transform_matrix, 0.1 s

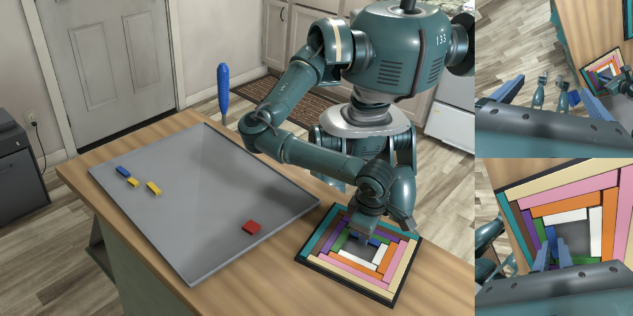R 454 -218 888, -16 15 -97, 72 -66 -22, 16. L 497 79 1182, 0 0 -100, 0 -100 0, 110. Base. Camera 1073 -611 1602, -80 12 -59, 15 99 0
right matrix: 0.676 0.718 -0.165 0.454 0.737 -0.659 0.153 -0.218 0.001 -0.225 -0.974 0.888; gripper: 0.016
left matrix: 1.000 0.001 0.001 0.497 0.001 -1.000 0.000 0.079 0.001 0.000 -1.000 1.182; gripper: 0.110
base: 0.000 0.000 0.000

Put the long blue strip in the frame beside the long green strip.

right matrix: 0.676 0.717 -0.172 0.454 0.737 -0.660 0.148 -0.217 -0.007 -0.227 -0.974 0.888; gripper: 0.031
